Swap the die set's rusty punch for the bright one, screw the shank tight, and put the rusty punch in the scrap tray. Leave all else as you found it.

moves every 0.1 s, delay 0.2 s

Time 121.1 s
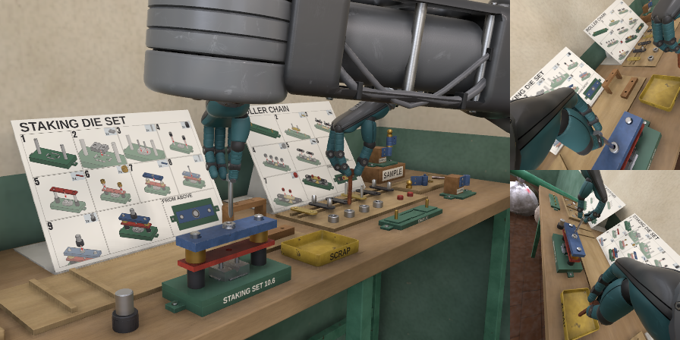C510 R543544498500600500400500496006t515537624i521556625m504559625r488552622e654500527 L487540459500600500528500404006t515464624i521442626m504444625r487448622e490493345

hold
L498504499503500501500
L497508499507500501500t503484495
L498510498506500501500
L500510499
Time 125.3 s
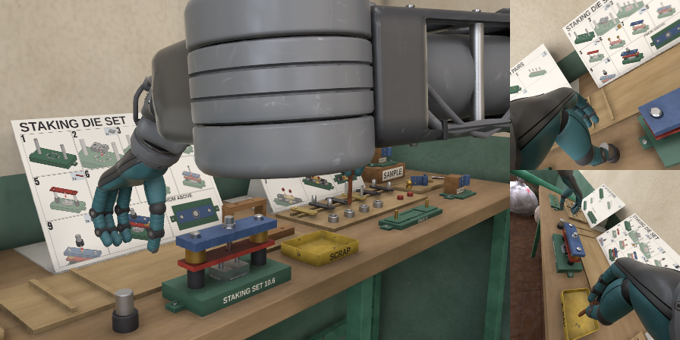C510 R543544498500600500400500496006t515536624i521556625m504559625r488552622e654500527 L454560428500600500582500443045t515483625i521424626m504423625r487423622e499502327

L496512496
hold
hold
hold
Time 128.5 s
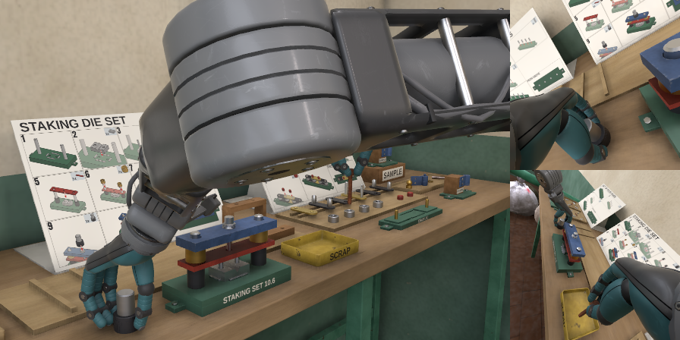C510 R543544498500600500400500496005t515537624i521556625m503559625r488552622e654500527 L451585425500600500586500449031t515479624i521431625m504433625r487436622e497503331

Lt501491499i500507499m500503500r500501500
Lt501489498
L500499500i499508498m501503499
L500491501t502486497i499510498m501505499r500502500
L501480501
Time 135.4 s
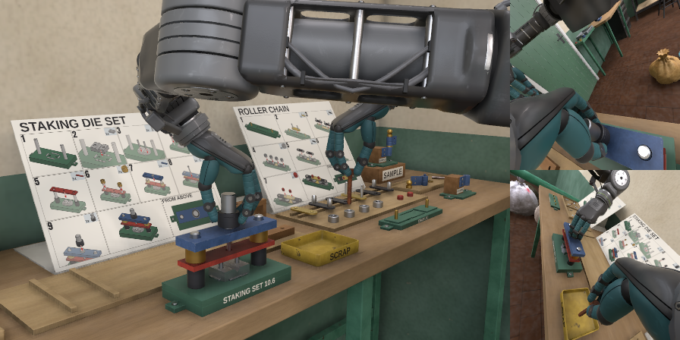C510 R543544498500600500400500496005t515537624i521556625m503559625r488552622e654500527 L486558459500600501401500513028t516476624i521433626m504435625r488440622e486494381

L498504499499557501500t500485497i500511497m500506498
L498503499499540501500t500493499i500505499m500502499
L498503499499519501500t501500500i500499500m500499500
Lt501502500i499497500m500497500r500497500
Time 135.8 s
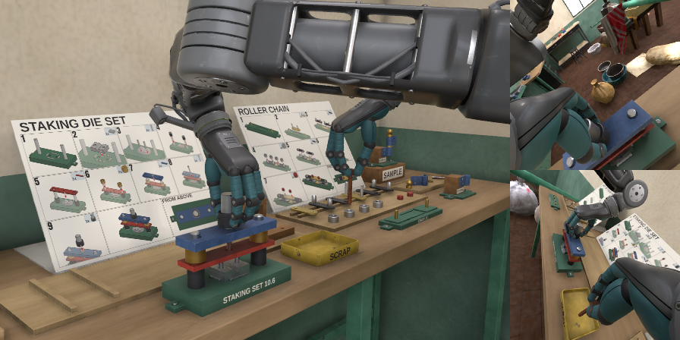C510 R543544498500600500400500496005t515537624i521556625m503559625r488552622e654500527 L486558459500600501442500581028t515477624i521433626m504435625r488440622e490492397

L499503499499501500500t501504500i500495500m500496500r500495500
Lt500505500i500493500m501493500r500490500
Lt500503500i500495500m501494500r500489500
Lt499500500i500498499m501496500r500491500
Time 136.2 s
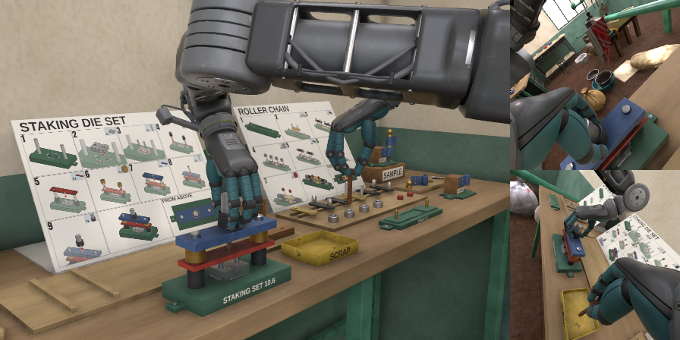C510 R543544498500600500400500496005t515537624i521556625m503559625r488552622e654500527 L485559459500600500449500586035t516480624i521429626m503430625r487436622e490492399

Lt500501500i500499499m500497500r500493500
L500500500500485500500i500498500r500495500
L499500501501465500500t500502500e496501488
L498500500500448500500m500499500
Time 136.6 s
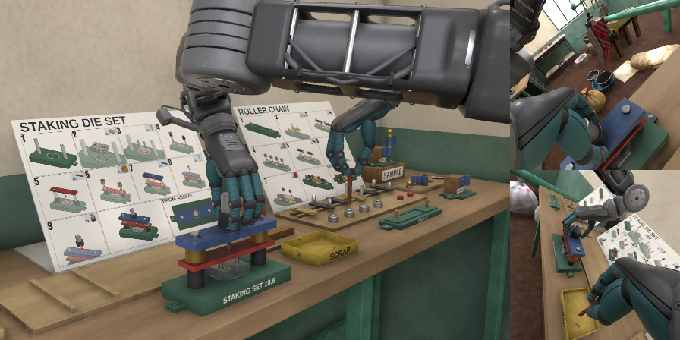C510 R543544498500600500400500496005t515537624i521556625m503559625r488552622e654500527 L485559459500600500448500585042t515482624i521425625m504425625r487425622e490493399

L499499500500440500500
L500500499500437500500e491504453
L501499499501436500500
L501499499501436499500e497498440
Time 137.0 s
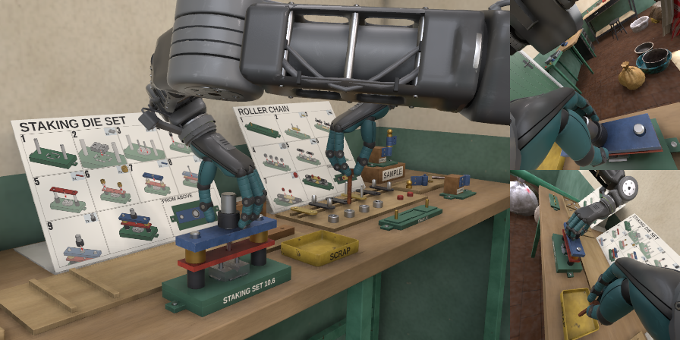C510 R543544498500600500400500496005t515537624i521556625m503559625r488552622e654500527 L485559459499600500404499529045t515483624i521423626m504423625r487423622e488494390

L501499499501436499500
L501500500501440499500
L501500500501445500500
L501499500501450500500e508498462
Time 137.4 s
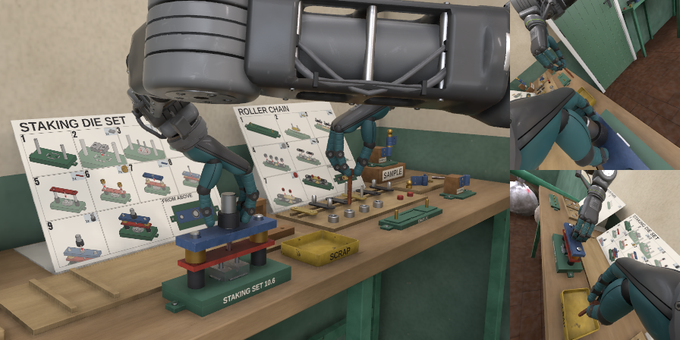C510 R543544498500600500400500496005t515537624i521556625m503559625r488552622e654500527 L485559459499600499418499443045t515483624i521423626m504423625r487423622e486494368

Rt501513496 L501499500501456500500
L501499501501460500500
L501500501501462500500
L502500501501463499500
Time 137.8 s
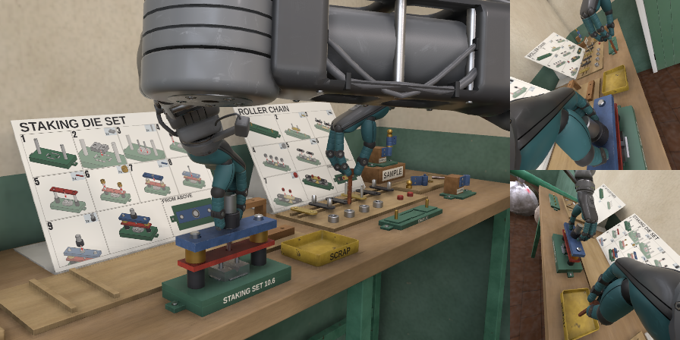C510 R543544498500600500400500496005t515537624i521556625m503559625r488552622e654500527 L485558459499600499472499404045t515483624i521423626m504423625r487423622e488494351

L501500500500463499500e501505495
L500500501500463500500
Re500500501 L500500501500460500500e497511507
L500500501500456500500e494515516
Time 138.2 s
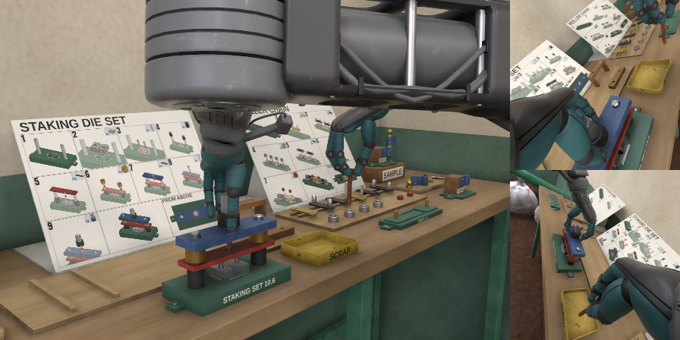C510 R543544498500600500400500496005t515537624i521556625m503559625r488552622e654500527 L486558459500600499523499403045t515483624i521423626m504423625r487423622e490495347

Re500500501 L500500501500452500500e492516525
L500499502501446500500
L499500502500440500500t500497500i500503500m500503500r500503500
L498500501500437500500t500496500m500501500
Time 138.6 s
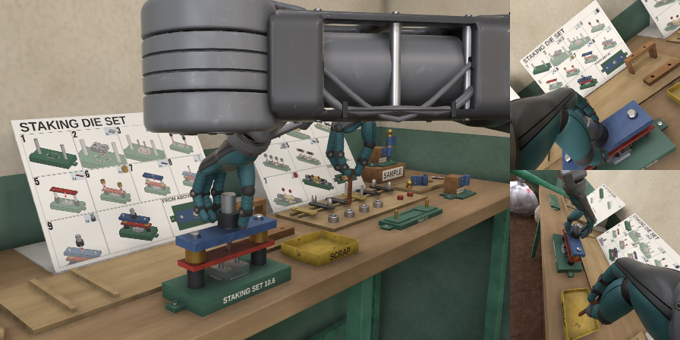C510 R543544498500600500400500496005t515537624i521556625m503559625r488552622e654500527 L486558459500600500576500435045t515483624i521423626m504423625r487423622e488500352

L499500501499436500500t500498500m500502500
L500500500499436500500t500495500i500503500e501499560
Re500499501 L500500500499436500500t500500501i500501500m500501500e505483556
L499500500499439500500t500501500e508469547
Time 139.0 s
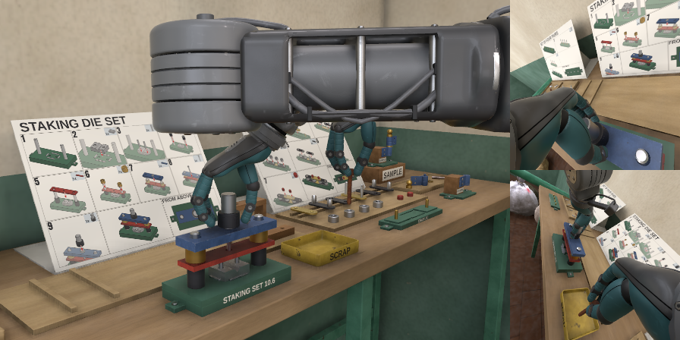C510 R543544498500600500400500496005t515537624i521556625m503559625r488552622e654500527 L485558460500600501598500518040t515480624i521426626m504425625r487425622e485502374

L498499500499444500500t500498500i500504500m500503500r500504500e510467539
L498498500499462500500t500495500i500506500m500510500r500510500e508478524
Lt500495500i500506500m500510500r500505500
L500500499t500495500m500505500r500505500
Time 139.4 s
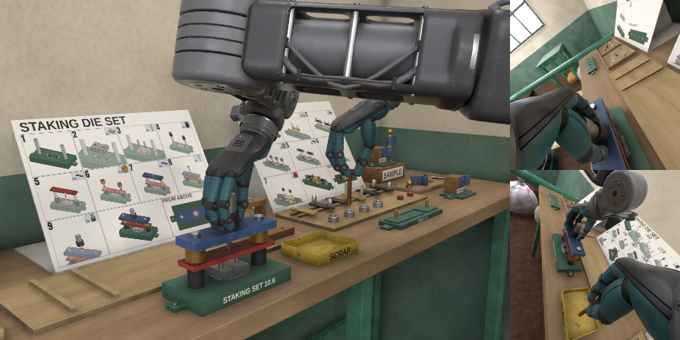C510 R543544498500600500400500496005t515537624i521556625m503559625r488552622e654500527 L485558460500600500555500584035t515479624i521429626m504427625r487428622e488493393

Lt501495499i500503499m500500499r500504500
L501500500500500500500t501487497i500506498m500501499
Lt501481495i500509497m500503498
Rt499512495i499494498 Lt501484496
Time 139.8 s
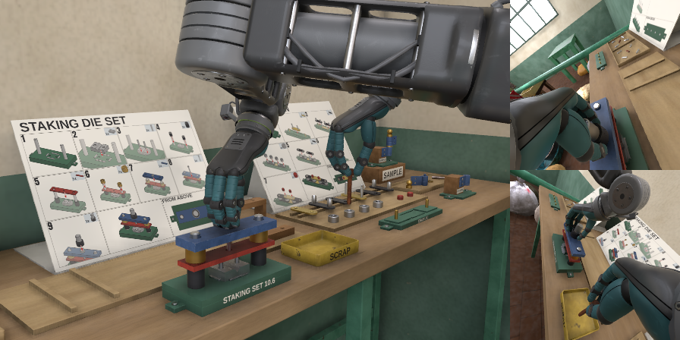C510 R543544498500600500400500496005t515537624i521556625m503559625r488552622e654500527 L485558460500600500549500587030t515477625i521432626m504431626r487435622e489491396

Lt500488497i499507498
Lt501487497i499508498m500504499
Lt501485496i499509498
L500500500500501500500t501484496m500505499
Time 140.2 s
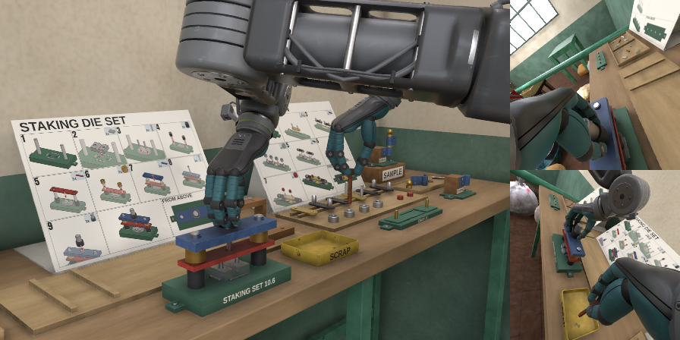C510 R543544498500600500400500496005t515537624i521556625m503559625r488552622e654500527 L485558460500600500549500587029t515475624i521432625m504431625r487437622e489491396

L500500500500517500500e501485496
L500500499500537500500i499510498
L500500499500553500500t500489497i500508498m501504498e496483470
L501501499500560500500m501503499
